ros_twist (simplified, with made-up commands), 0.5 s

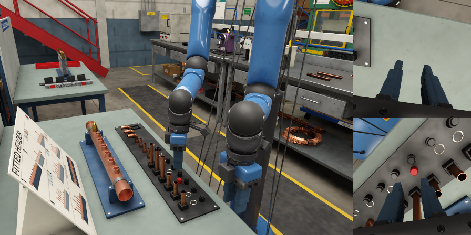R 350 172 77, 0 -1 -100, 45 89 0, 30. L 320 457 128, 0 0 -100, -9 100 0, 32. Base. Camera 647 860 555, -36 -85 -38, -93 38 2

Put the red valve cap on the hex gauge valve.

right_twist: {linear: {x: -0.007, y: 0.011, z: -0.078}, angular: {x: 0.00, y: 0.00, z: 0.06}}
right_gripper: {position: 0.030}
left_twist: {linear: {x: 0.000, y: 0.000, z: 0.000}, angular: {x: 0.00, y: 0.00, z: 0.00}}
left_gripper: {position: 0.032}
cmd_vel: {linear: {x: 0.000, y: 0.000}, angular: {z: 0.000}}
